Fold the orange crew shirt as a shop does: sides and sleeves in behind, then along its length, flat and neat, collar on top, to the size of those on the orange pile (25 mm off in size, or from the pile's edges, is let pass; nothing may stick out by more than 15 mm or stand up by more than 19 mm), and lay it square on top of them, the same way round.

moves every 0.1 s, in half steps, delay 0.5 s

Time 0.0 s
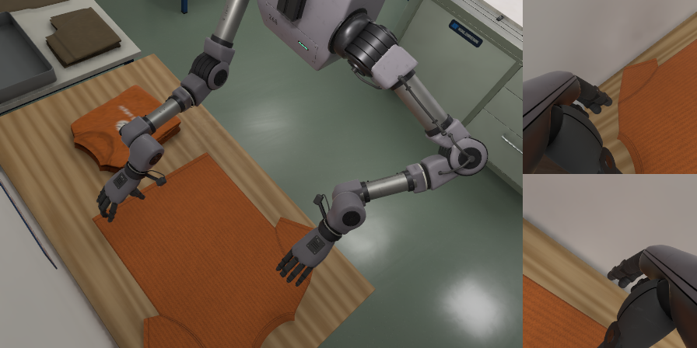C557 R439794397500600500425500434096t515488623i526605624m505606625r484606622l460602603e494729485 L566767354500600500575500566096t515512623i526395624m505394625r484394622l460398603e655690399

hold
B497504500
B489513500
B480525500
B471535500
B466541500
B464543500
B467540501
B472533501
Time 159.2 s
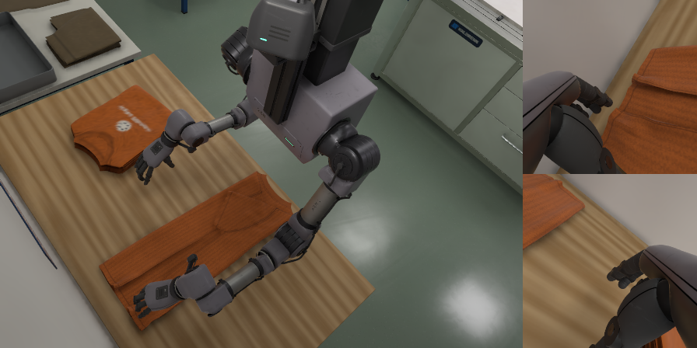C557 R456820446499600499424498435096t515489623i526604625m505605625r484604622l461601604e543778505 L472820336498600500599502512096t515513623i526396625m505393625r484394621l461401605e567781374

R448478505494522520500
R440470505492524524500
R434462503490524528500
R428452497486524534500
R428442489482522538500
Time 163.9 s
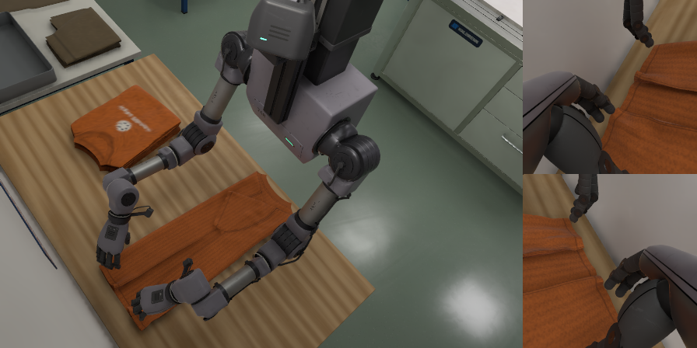C557 R437824370500600498477498403067t515504624i524585625m505585625r486586622l464587610e489778457 L468824333498600500599502511068t515495625i524410626m505413625r486414621l465419609e563779372

R488516488t500505499 L486516490t501489498i500504499m500503499
R486514490t500509500 L486514490t500499500i500501500m500501500
R488514490t500510500 L488512492500502500500t500501500
R490512492t500511500 L488512492i500499500m500499500
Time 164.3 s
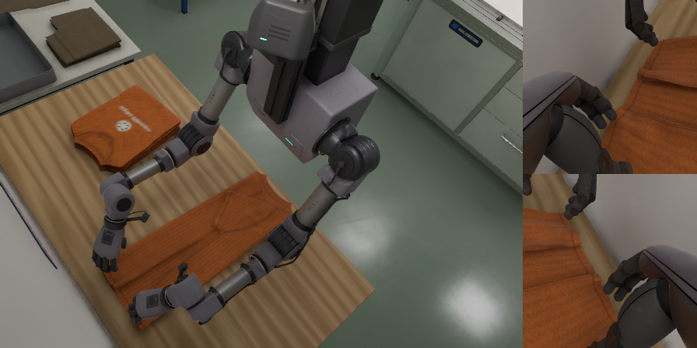C557 R434828367500600498477498403063t515503625i524580625m505581625r486580622l465581609e486776454 L465828331498600500599502511049t515486625i523422626m505422625r486421621l466423609e560777369

R492510492t500512499i499493499m500496499 L490512492t500501500m500499500
R494508494t501526495i499485497m500492498 L492510494
R496510496t499500500i500501500m500500501 L496510498
R500512498t500495501 L498510500
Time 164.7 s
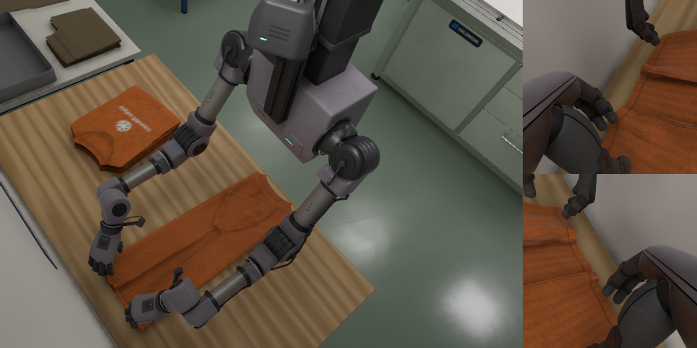C557 R431831364500600498477498403056t515507625i523577625m505577625r487577622l465578609e482774451 L462831329498600500599502511042t515481624i523424625m505424625r486422621l466422609e556775367

R500514500m500505501 L500514500
R500516500m500502500 L500516500
R500518500t500499500 L500516500
R500516500 L500516500
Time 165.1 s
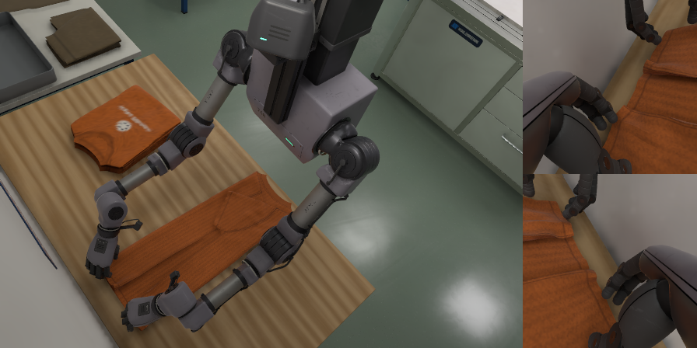C557 R429833363500600498477498403035t515522623i523570624m505573624r487577622l465578609e481772450 L460833327499600500599501510045t515483624i523424625m505423625r486422621l466422609e554773365

R500512500 L500514500
R500512500 L500512500
L500508500
hold
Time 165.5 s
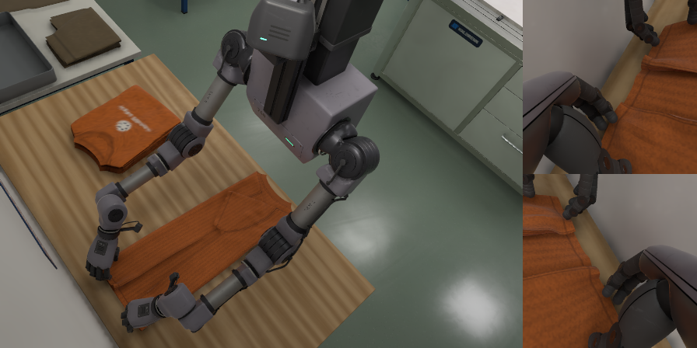C557 R429836363500600498477498403044t515517624i523576625m505577625r487577622l465578609e480772449 L460836327499600500599501511045t515483624i523424625m505423625r486422621l466422609e554773365

L502504502
Li500499500
R502506504t499502500i500499500m500499500r500498500l500498500 Lt500498500i500501500m500501500r500501500l500501500
R502506506t499505500i500496500m500496500r500495500l501495500 L504504502t500495500i500505500m500504500r500505500l501504500
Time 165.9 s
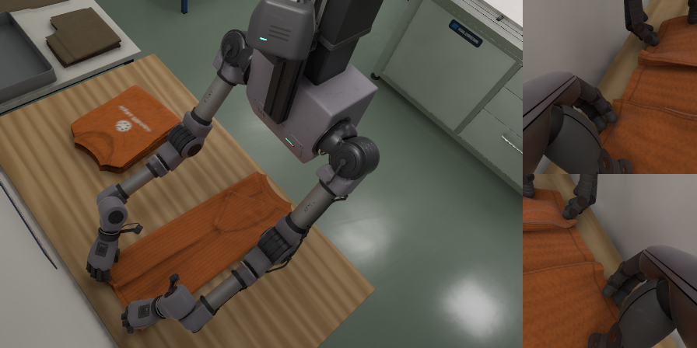C557 R429839362500600498477498403045t515516624i523576625m505576625r487577622l465578609e479771448 L460839327498600500599502511045t515483624i523424625m505424625r486422621l466422609e553772365

Rr500495500 L506504502m500504500
R502506508t500505500i500496500m500496500r500495500l501495500 L508504502t500495500m500504500r500505500l501504500
R504506510t500505500i500496500m500496500r500495500l501495500 L508504502t500495500i500505500m500504500r500504500l501504500
Ri500496500m500496500r500495500l501495500 L508504502m500504500r500504500l501504500
R504506508t500504500i500496500m500496500r500495500l501495500 L508504502t500495500i500505500m500504501r500504500l501505500
R504506508t500505500i500496500m500496500r500495500l501495500 L508504502t500495500i500505500m500504501r500504500l501505500
R504508510i500495500m500496500r500495500l501495500 L510504502t500495500i500505500m500505500r500504500l501505500
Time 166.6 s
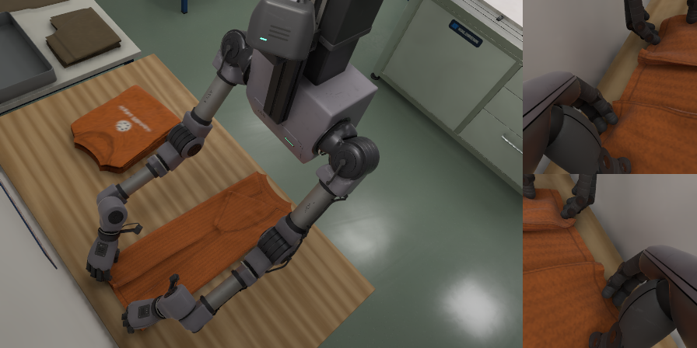C557 R429839363500600498477498403039t515519624i523573625m505573625r487573622l466574609e480771449 L460839327498600500599502511038t515480625i523427625m505427625r487427621l466426609e554773365

R504508510t500505500i500495500m500496500r500494500l501495500 L510504502t500495500i500505500m500506500r500504500l501505500
Rt500505500i500495500m500496500r500494500l501495500 L510504502t500494500i499505500m500506500r500504500l501505500
R504506508t500505500i499494500m500496500r501494500l501495500 L508504502t500494500i499506500m500506500r500504500l501505500
R504508510t500506500i499494500m500496501r501494500l501495500 L508504502t500494500i499506500m500506500r500504500l501506500
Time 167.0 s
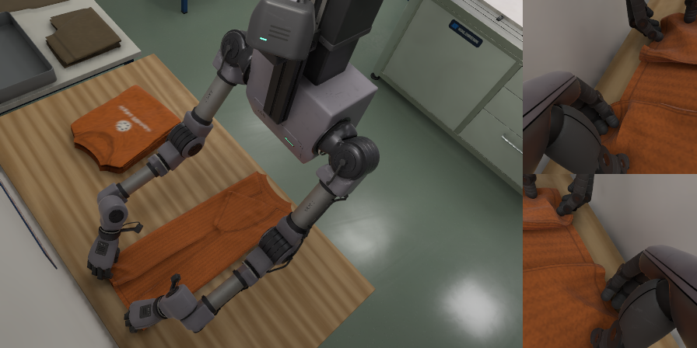C557 R429839364500600498477498403032t515523624i523570625m505569625r487567622l468568609e480772450 L461839327498600500599502511031t515477625i522431625m505430625r487431621l467430609e554773365

R504508510t500506500i499494500m500496501r501494500l501495500 L510504502t500494499i499507499m500506499r500504500l501506500
R504506510t500506500i499493500m500495500r501494500l501495500 L510504502t500493499i499507499m500506499r500504500l501506500
R504508510t500507499i499493499m500494499r501494499l501495500 L510504502t500494500i499506500m500506500r500504500l501506500
R504508508t500507499i499492499m500494499r501493499l501494500 L508504502t500495500i500505500m500505500r500504500l501506500
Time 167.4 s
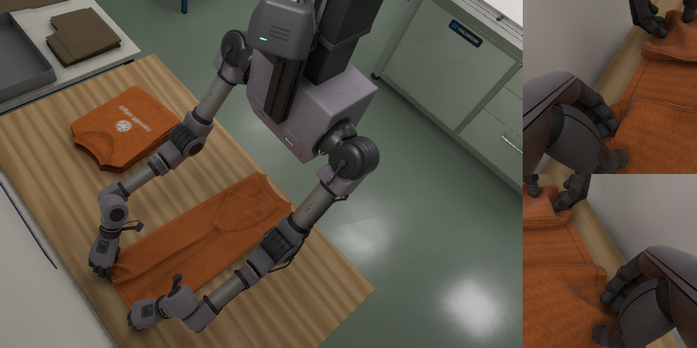C557 R429839365500600498477498403022t515527625i522565626m505564625r488560622l469561609e481773451 L462839328498600500599502511019t515471625i522437626m505437626r488436621l469438610e556774366

Rt500507499i499492499m500495500l501494500 Lt500495500i499506500m500506500r500505500l501506500
Rm500496501 Lt500493499i499507498m500507499r500505500
Ri499493498m500495500 Lt500493499m500507499r500505500
R504508506t500502499i499493498m500494499 Lt500494499i500503499m500503499r500505500
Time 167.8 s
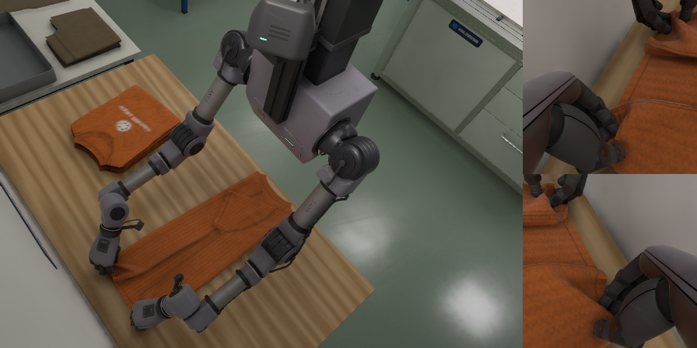C557 R430839366500600498477498403011t515533625i521559626m505559625r489553622l470555609e482774452 L463839328498600500599502511006t515464624i521444625m505443625r488441621l470445610e557775366

Rm500494499 Lt502480493i499511496m500506497r501506500
Rt501510497m500497498 L506506502t504466484i498519492m500510494
Rt503527490i499487494m500494496 Lt506456474i498526487m500513492
Rt505540480i498480490m500491494
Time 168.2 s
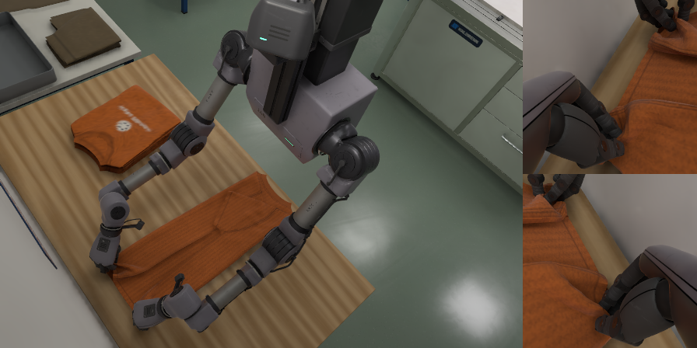C557 R430839366500600498477498403003t515536625i521553626m505554626r489548622l472549610e482774452 L464839328498600500599502511000t515462625i521448626m505447626r489447622l472451610e557775366

Rt506544476i498477488m500489494 Lm500513493
hold
R502506504 L504504502
R504498504m500488493 L504496502
